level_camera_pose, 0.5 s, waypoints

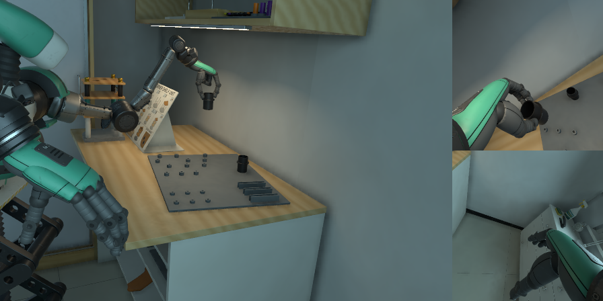R -180 267 439, 0 100 0, 100 0 9, 96, tips 15 -12 123, 21 106 124, 4 106 125, -13 107 122, -28 104 102. L -49 210 1422, 12 99 7, -88 14 -46, 32, tips 15 -22 124, 24 -69 125, 6 -69 125, -10 -43 56, -22 -42 51. Base. Camera 1303, 2 29 96, 100 -8 0
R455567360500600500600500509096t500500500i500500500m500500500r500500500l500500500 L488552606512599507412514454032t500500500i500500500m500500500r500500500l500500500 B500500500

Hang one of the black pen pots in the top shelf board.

L448541631509599510428513432017t501487497i499507498m500505499l500500501
